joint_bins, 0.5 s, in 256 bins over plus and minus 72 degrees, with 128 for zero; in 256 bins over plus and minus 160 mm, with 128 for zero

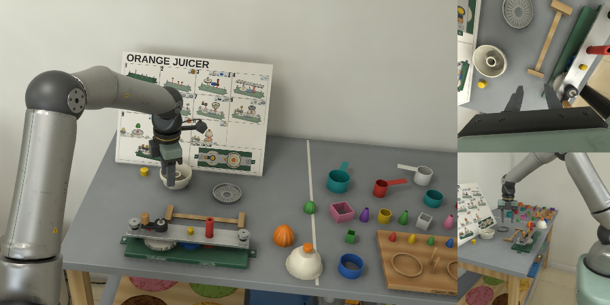R joints -2 33 -24 93 15 58 38, 567 -145 137, -1 0 -100, -90 -43 1, 43. Torso joints 532. Base. Camera -473 -351 990, 81 4 -59, 9 -99 5

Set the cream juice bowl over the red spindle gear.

138 161 142 80 125 140 97 99 128 128 128 128
